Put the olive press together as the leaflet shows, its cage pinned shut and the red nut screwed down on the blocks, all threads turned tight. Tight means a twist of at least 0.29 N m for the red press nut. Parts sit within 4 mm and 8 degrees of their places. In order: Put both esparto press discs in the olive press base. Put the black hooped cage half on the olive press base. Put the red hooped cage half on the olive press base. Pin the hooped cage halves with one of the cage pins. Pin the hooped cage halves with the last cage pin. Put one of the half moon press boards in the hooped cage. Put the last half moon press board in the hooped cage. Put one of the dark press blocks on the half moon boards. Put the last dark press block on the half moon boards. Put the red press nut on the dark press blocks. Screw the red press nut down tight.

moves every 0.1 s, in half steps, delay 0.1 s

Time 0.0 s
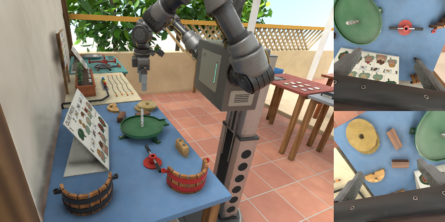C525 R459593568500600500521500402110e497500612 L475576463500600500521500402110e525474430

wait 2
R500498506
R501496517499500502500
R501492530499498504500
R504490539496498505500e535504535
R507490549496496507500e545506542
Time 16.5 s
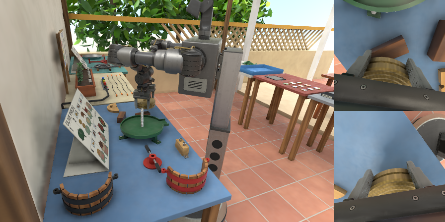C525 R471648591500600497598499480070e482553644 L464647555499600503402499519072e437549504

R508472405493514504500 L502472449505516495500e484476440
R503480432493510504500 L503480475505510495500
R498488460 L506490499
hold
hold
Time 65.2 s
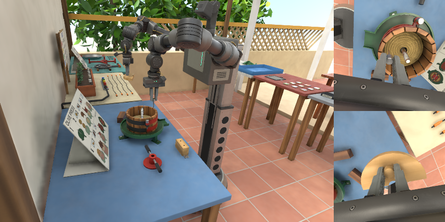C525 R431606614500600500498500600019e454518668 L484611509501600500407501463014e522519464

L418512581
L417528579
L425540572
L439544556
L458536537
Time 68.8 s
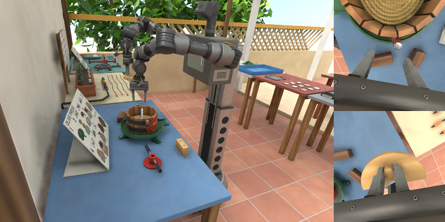C525 R431606614500600500498500600019e454519668 L462629540500600499400500500059e499531499

L518554557502570501500e485522551
L520554557502570501500
L520554557500572500500
L520556557500572500500e489542548
L516552551500566500500e491552536
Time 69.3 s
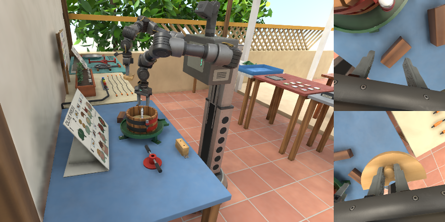C525 R431606614500600500498500600019e454519668 L468644556501600499424501565059e494540515

L514542543502556501500e494552524
L511530531502540501500e497536519
L506514514500520500500
hold
hold
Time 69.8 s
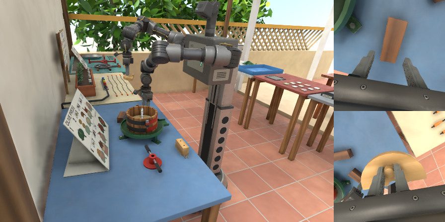C525 R431606614500600500498500600019e454518668 L470652564500600500451500587059e493547519

hold
L499520497501498503500e499524493
L499540497e500550491
L501550498500498500500
L500544500500498500500
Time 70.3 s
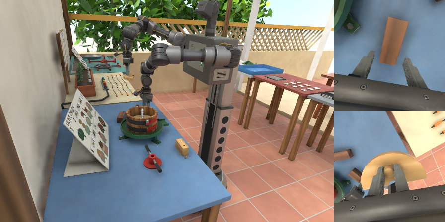C525 R431606614500600500498500600019e454518668 L470656564500600500451500587059e494552519

L500526500
hold
hold
hold
hold
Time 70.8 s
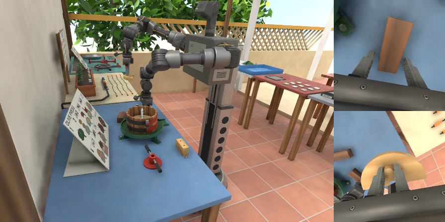C525 R431606614500600500498500600019e454518668 L470662564500600500450500587059e494557519

L500500500500500500460
L500500500500500500460
L500500500500500500460
L500500500500500500460
L500500500500500500460
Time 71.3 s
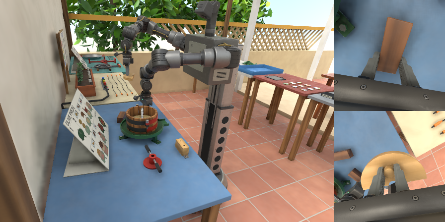C525 R431606614500600500498500600019e454518668 L470662564500600500450500587039e494557519

hold
L501482498
L503452499
R511500488 L510422494
R530500468 L523402485
R553502446 L542402470
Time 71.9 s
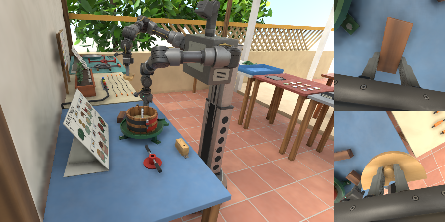C525 R432606614500600500498500600019e454518667 L471654564499600500450500587039e494551517

R565502430 L564418454e515430436
R574504421 L581442443
R573506420 L592464435
R575506420e495494423 L598482431
R574506421e498492420 L599494430
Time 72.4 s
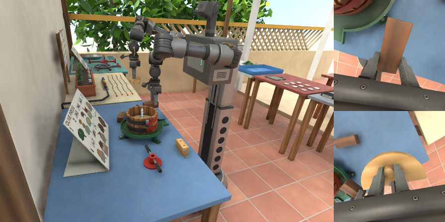C525 R449608595499600500498500600019e452518650 L489635551499600500450499587039e499536496

R574504421 L595500425
R574506421 L590504418
R575506420 L579504408
R573506420 L563504400e554500404
R566504428 L547504391e569498392
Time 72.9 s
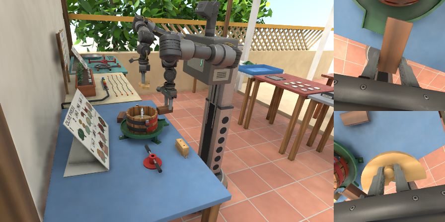C525 R468609575499600500498500600019e453518627 L511635530499600500450500587039e509536475

R555502441 L529502387e585498387
R538502461 L515502393e589502402
R518502482498500499500 L502502409e580498420
R504500497 L495500439e554500451
L494498472
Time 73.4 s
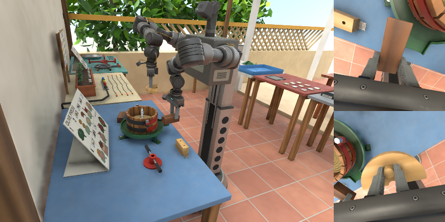C525 R478610564499600500498500600019e456519616 L517636506500600501450499587039e526536454

hold
hold
hold
B500500501
B502500509
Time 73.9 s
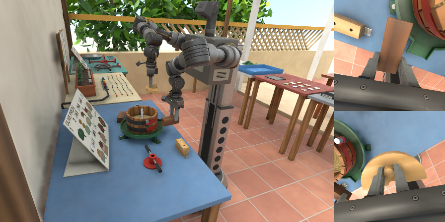C525 R478610564500600500498500600019e456519617 L516636502500600500450500587039e529536451

B506500525
R501498498 B511500544
L502500496 B515501558
B517501567
B517501570
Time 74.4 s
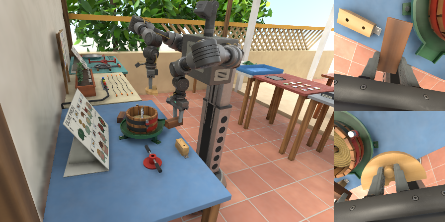C525 R478610549500600500485500599019e449519595 L524636493500600500439500579039e546536443

B516501567
B514501559
B511501544
B507500528
L499498501 B506500511
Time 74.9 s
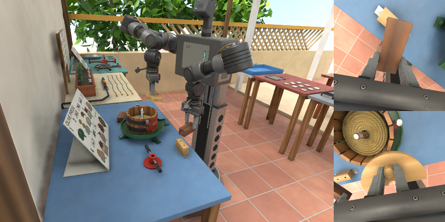C525 R483610525500600500465500594019e445519567 L539636480500600500424500565039e569536436

R498500504 L497498503 B513500502
B528500501
R494502500 B543500503
B554500505
B557500505
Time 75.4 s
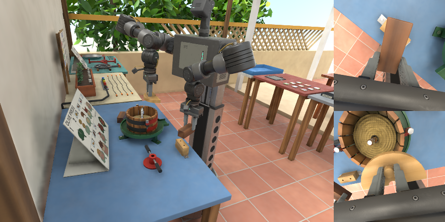C525 R474610517499600499464501593019e433519556 L531635472499600499423500564039e558536426

B553500505
B541500504
B526500503
hold
hold
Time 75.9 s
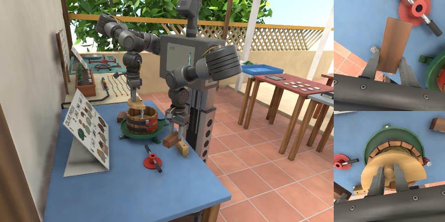C525 R458611500500600500462500593019e420519542 L516636456500600501422500563039e547536414

hold
hold
hold
R497514503
R502524509
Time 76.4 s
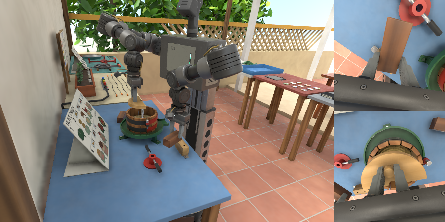C525 R459610501500600500462500593019e420519542 L516636457500600500422500563039e547536414

R505528512500502500500
R504524510
R501516507
hold
R500500500
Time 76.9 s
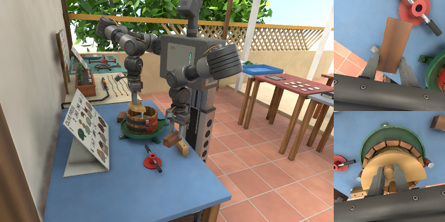C525 R459616503500600500463500593019e419523541 L516636457500600500422500563039e547536414

hold
hold
hold
R499522501
R497546503
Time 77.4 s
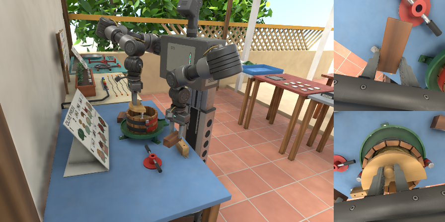C525 R460616503500600500463500593019e419523541 L516636457500600500422500563039e547536414

R497564503
R499566501
R500564500
R501556501
R500544500
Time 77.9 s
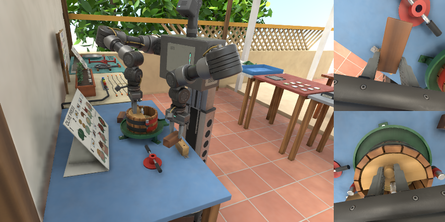C525 R459631503500600500463500593019e418535538 L516636456500600500422500563039e547536414

R500534500
R501520501
hold
hold
R501502501500500500520
Re501494499
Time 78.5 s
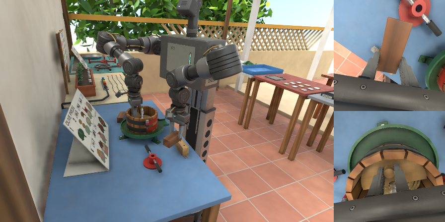C525 R459638503500600500463500593019e418541537 L516636457500600500422500563039e547536414

hold
hold
hold
hold
R500494500
R500474500
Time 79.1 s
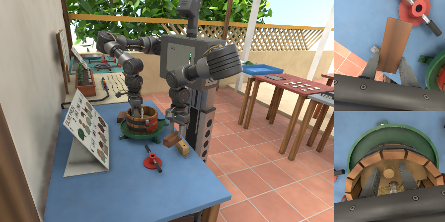C525 R459638503500600500463500593039e418540537 L516636457500600500422500563039e547536414

R499450501500502500500
R491434508500508500500
R479432522500516500500
R458450546500536500500
R435472569501554499500
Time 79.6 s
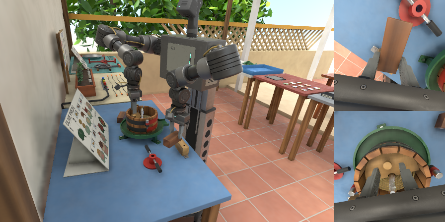C525 R457626505500600500468500595039e416531541 L516636456500600500422500563039e547536414

R422492581501564499500e441490599
R419502583500564500500
R420506582500566500500
R422510578500566500500
R417514575500566500500
